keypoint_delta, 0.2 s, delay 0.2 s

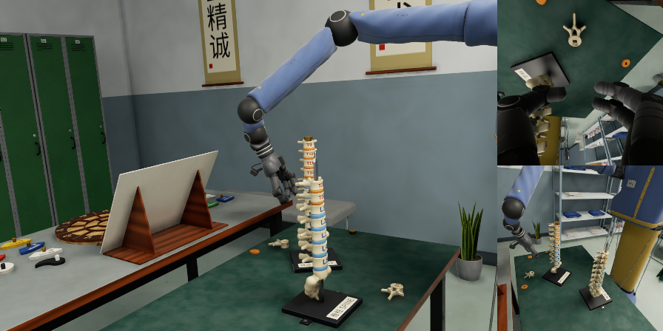R 117 415 1566, 41 91 -3, 33 -11 94, 43, tips 0 -34 158, 15 32 160, -15 31 160. Base. Camera 596, -1 18 98, 100 7 0

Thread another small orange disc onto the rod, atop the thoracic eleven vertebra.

R551548571507502506497499518t500500500i500500500m500499500 B500500500
